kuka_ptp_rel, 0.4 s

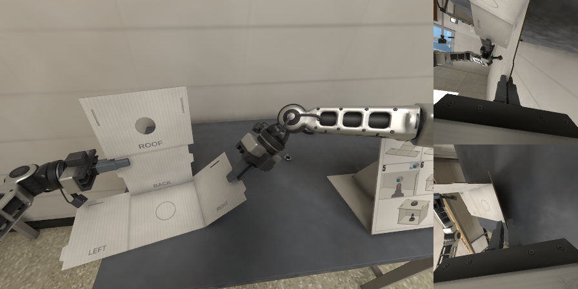R joints 85 64 -100 109 -61 51 -151, 402 -157 93, -1 66 -75, 1 -75 -66, 11. L joints 38 34 -36 70 136 -74 97, 503 112 137, 1 -100 0, 99 1 -13, 1. Torso joints 404. Base. Head -17 40. Camera 121 -25 467, 73 -22 -64, -29 -96 0

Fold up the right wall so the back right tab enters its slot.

R: PTP_REL {A1 9.06, A2 -10.28, A3 -2.23, A4 2.13, A5 -11.36, A6 6.28, A7 20.93}
R: GRIP(10.4)
L: PTP_REL {A1 -3.32, A2 0.69, A3 1.56, A4 2.99, A5 -0.99, A6 0.67, A7 -6.49}
L: GRIP(0.0)
